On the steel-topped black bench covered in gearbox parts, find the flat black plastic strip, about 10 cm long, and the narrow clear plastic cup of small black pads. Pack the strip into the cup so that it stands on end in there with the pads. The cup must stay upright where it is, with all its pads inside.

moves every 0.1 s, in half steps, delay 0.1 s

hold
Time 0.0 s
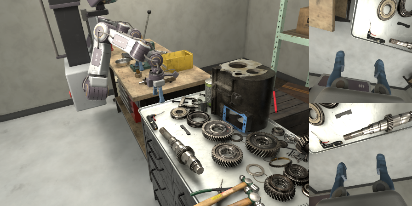C529 R493630489500600500534500406072e440557517 L468620568500600500534500406072e416559601

Re496496493
Re487490482
Re479486471
Re481486470
hold
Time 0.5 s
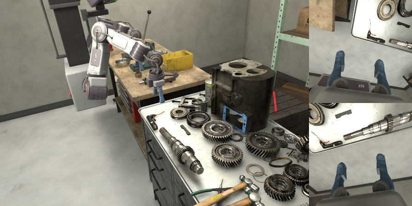C529 R493630489500600500534500406072e439555515 L468620568500600500534500406072e416559601

hold
hold
hold
B501498498
B502492489
B505481476
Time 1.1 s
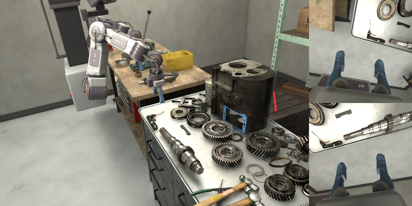C529 R493630489500600500534500406072e437554512 L468620568500600500534500406072e416559601

B507470462
B510460449
B511452439
B512445431
B513441425
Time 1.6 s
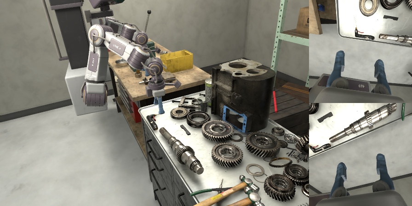C529 R492630461500600500520500402072e441554492 L479620543500600500520500402072e433559583

B513438421
B513438421
B513439423
B512443427
B511448434
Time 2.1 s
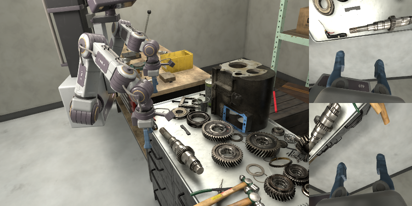C529 R482629413500600500495500400072e440554453 L490620496500600500495500400072e456559542

B510455443
B508464454
B506475467
B504486481
hold
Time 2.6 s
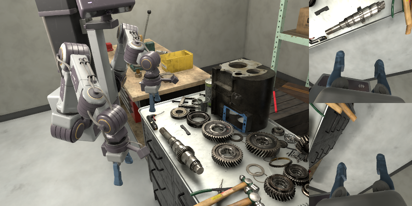C529 R465629376500600500475500403072e432554426 L489620455500600500474500403072e466559511

hold
hold
hold
hold
hold
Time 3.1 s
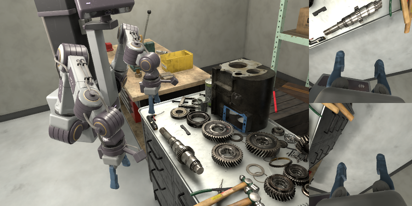C529 R463630374500600500473500404072e432554425 L489620452500600500473500404072e466559509

L512514518504506501496
L526530536507514503492
L543550560513524505500
L553562577516532509493
L558570586518536509500
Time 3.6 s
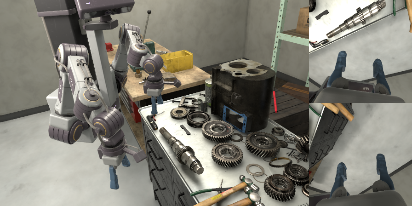C529 R463630373500600500473500404072e432554425 L492624457499600503466503406064e468559511

L561572589519538512495
L562574592519538512500
L562574592519538512495
L562572592518538514500
L563572590518538514496
